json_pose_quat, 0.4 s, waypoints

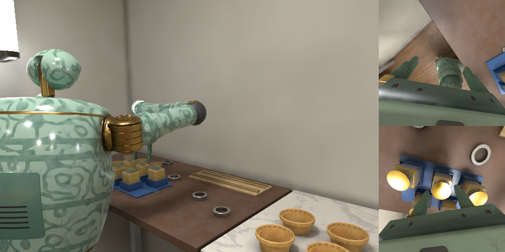R 483 -192 114, 0 1 -100, -21 -98 -1, 59. L 481 236 153, 0 -1 -100, 0 -100 1, 110. Base. Camera -772 -491 435, 99 7 -14, 6 -100 -2
{"right": {"position": [0.483, -0.192, 0.114], "rotation": [0.005, -0.994, 0.108, 0.001], "gripper": 0.059}, "left": {"position": [0.481, 0.236, 0.153], "rotation": [0.003, 1.000, 0.000, 0.001], "gripper": 0.110}, "base": [0.000, 0.000, 0.000]}

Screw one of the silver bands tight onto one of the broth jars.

{"right": {"position": [0.489, -0.231, 0.138], "rotation": [0.003, -0.986, -0.168, -0.001]}, "left": {"position": [0.481, 0.236, 0.154]}}
